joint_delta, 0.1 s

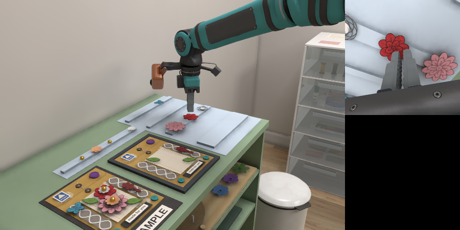R joints 27 8 104 0 68 -54, 646 -297 45, 0 1 -100, -45 89 0, 5. Camera 290 671 494, 36 -83 -42, -92 -39 -2

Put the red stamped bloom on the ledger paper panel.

R509513489500499374502
